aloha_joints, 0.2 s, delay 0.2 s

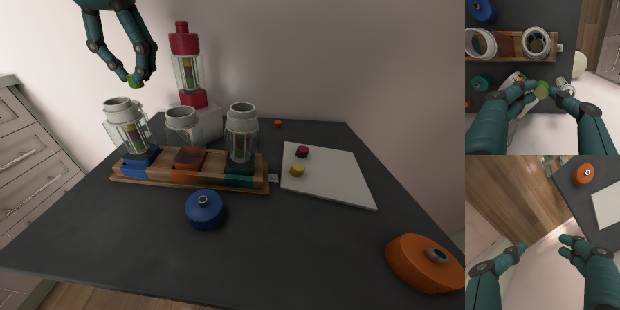R joints 79 92 -62 108 103 -89 -34, 415 -373 230, 2 3 -100, 35 94 4, 51, tips 0 -35 145, 12 34 147, -12 34 146. L joints 77 81 -64 110 96 -88 -33, 423 315 176, -1 0 -100, -19 98 0, 17, tips 0 18 145, 12 -16 146, -12 -18 146. Torso joints 480. Base. Head 20 40. Camera 188 29 244, 72 26 -64, 34 -94 0
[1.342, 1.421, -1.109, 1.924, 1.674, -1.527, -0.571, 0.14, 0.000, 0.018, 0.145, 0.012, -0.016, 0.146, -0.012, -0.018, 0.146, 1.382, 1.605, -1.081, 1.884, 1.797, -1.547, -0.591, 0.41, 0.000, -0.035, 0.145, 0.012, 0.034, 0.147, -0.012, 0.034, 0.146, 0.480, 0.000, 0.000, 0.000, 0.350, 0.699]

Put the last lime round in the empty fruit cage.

[1.261, 1.459, -1.113, 1.729, 1.653, -1.480, -0.820, 0.02, 0.000, 0.012, 0.144, 0.012, -0.012, 0.145, -0.012, -0.014, 0.145, 1.383, 1.605, -1.081, 1.884, 1.796, -1.548, -0.591, 0.41, 0.000, -0.035, 0.145, 0.012, 0.034, 0.147, -0.012, 0.034, 0.147, 0.480, 0.000, 0.000, 0.000, 0.350, 0.699]
